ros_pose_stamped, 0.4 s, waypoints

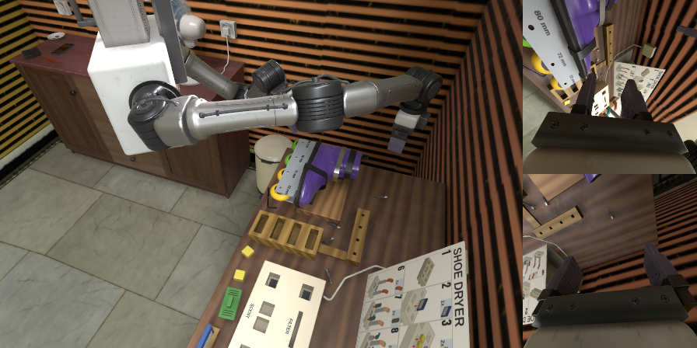R 695 -280 270, 0 0 -100, 74 67 0, 94. L 433 -154 278, 45 -55 -71, 44 -55 71, 40. Base. Camera 150 -894 878, 14 68 -72, 97 -23 -3
right_pose: {position: {x: 0.6954, y: -0.2804, z: 0.2702}, orientation: {x: -0.408, y: -0.913, z: 0.000, w: 0.000}}
right_gripper: {position: 0.0940}
left_pose: {position: {x: 0.4327, y: -0.1542, z: 0.2777}, orientation: {x: 0.872, y: 0.305, z: 0.129, w: 0.361}}
left_gripper: {position: 0.0398}
base: {forward: 0.0000, left: 0.0000, turn_left: 0.000}

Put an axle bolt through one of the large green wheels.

right_pose: {position: {x: 0.6953, y: -0.2802, z: 0.2336}, orientation: {x: -0.408, y: -0.913, z: 0.000, w: 0.000}}
left_pose: {position: {x: 0.4326, y: -0.1540, z: 0.2413}, orientation: {x: 0.871, y: 0.306, z: 0.130, w: 0.362}}
base: {forward: -0.0001, left: -0.0001, turn_left: 0.000}
